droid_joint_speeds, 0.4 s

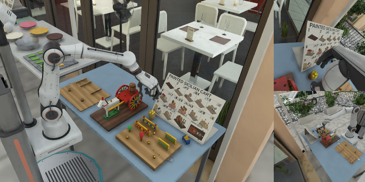R joints 17 5 103 -38 49 32, 619 -216 151, -1 1 -100, 69 -73 -2, 64, tips 21 24 177, 34 109 178, 9 109 178, -14 57 94, -30 55 84. Torso joints 386. Base. Camera -170 -1114 1048, 50 64 -59, 80 -59 3

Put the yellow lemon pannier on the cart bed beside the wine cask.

[0.22, 0.21, 0.06, 0.17, -0.43, -0.07, 0.53, 0.000, 0.000, 0.000, 0.000, 0.000, 0.000, 0.000, 0.000, 0.000, 0.000, 0.000, 0.000, 0.000, 0.000, 0.000, 0.000, 0.000, 0.000, 0.000]
